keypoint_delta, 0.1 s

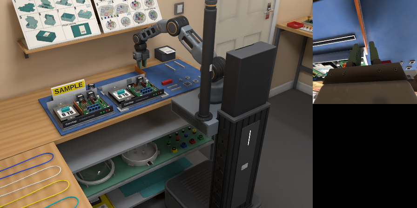R -118 857 1896, 0 100 0, 84 0 54, 24. Base. Camera 1810, -1 52 85, 100 2 0

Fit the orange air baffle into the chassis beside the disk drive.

R496504506507500503495500496 B500500500
